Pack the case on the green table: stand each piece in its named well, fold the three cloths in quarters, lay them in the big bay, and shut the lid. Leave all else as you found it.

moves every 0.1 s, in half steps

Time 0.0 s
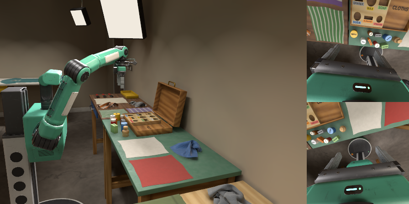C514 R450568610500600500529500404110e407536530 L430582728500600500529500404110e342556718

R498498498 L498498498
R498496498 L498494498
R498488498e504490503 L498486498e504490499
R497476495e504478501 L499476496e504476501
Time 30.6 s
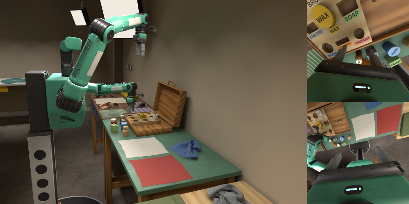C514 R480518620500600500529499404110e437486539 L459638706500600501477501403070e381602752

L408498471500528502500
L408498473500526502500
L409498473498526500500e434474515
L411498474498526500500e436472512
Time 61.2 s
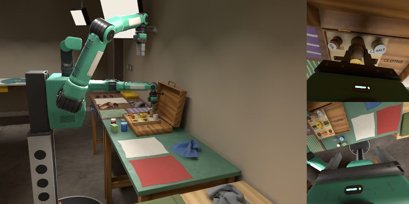C514 R480518619500600500529499404110e437486539 L503642739500600500529500404035e410590742

L498508498
L498508498
L498508498
L498510498
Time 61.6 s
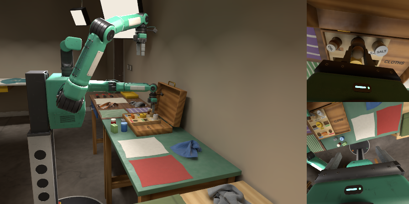C514 R480518620500600499529499404110e437486539 L503644739500600500529500404035e410591741

L498510498
L496508497
L496508497
L498508498
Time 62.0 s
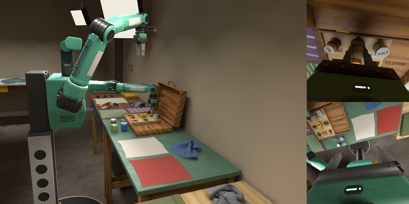C514 R480518620500600499529499404110e437486539 L503647739500600500529500404035e410593741

L498508498
L498508498
L498508498
L498508498
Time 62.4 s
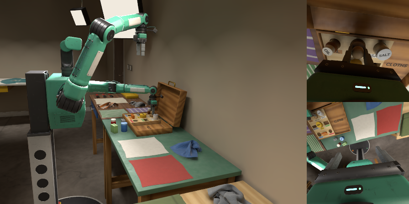C514 R480518620500600499529499404110e437486539 L503650739500600500529500404035e410594741

L498508498
L498508498
L498508498
L498496498
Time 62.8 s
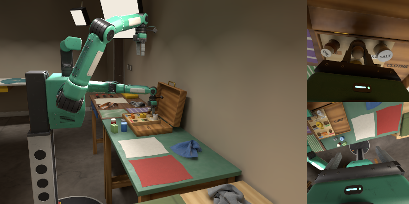C514 R480518619500600500529500404110e437486539 L504651739501600500529500404035e410594741

hold
hold
hold
L496496497
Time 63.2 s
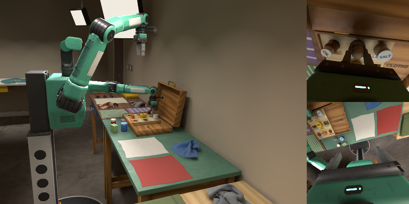C514 R480518620500600499529499404110e437486539 L504651739500600500529500404035e410594741

hold
L498498498500500500510
L498498498500500500509
hold
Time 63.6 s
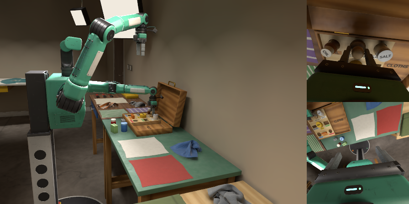C514 R480518620500600500529499404110e437486539 L504651739500600500529500404045e410594741

hold
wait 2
L498484498
L498468498
L495444493
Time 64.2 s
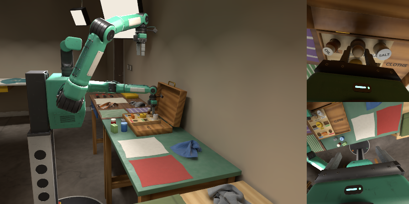C514 R480518620500600499529499404110e437486539 L503649739500600500529500404044e410593741

L488430487500500500517
L467442471500498500500
L443468452500496500500
L430488443500494500500e452500527
